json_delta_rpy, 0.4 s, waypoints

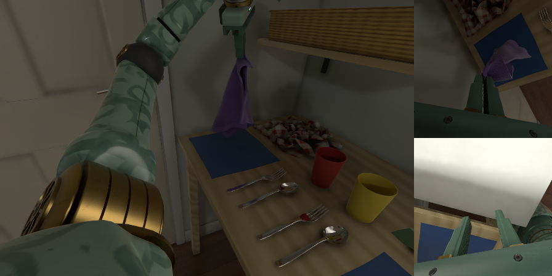R 450 -216 199, -1 0 -100, -87 -50 1, 39. L 478 600 397, 28 28 -92, -65 -65 -40, 4. Base. Head 69 31. Camera 179 84 484, 31 79 -52, 93 -36 0

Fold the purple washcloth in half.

{"right": {"position": {"x": 0.7, "y": 0.0, "z": 0.0}, "rotation": {"roll": 0.0, "pitch": 0.0, "yaw": 0.2}}, "left": {"position": {"x": 0.0, "y": 0.0, "z": 0.1}, "rotation": {"roll": -0.3, "pitch": 0.0, "yaw": 0.0}, "grip": 0.06}, "base": {"forward": 0.0, "left": 0.5, "turn_left": 0.0}}
